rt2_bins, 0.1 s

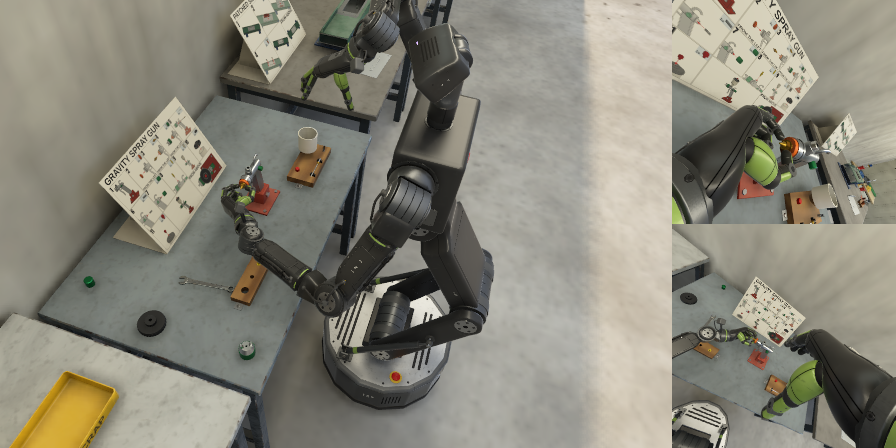R 295 36 1298, 0 0 -100, 100 0 0, 96, tips 15 -12 123, 21 106 124, 4 106 125, -13 107 122, -28 104 102. L 542 58 929, 3 -100 -2, -98 -3 17, 9, tips 18 -30 106, 18 -63 107, 6 -45 63, -10 -43 56, -22 -42 51. Base. Camera 0 1000 2042, 16 -62 -77, -95 -31 6

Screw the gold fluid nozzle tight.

0 128 128 128 128 128 128 0 128 128 128 128 128 128 128 128 128 128 128 128 128 128 128 128 128 128 127 153 128 225 128 128 129 128 128 128 128 128 128 128 128 128 128 128 128 128 128 128
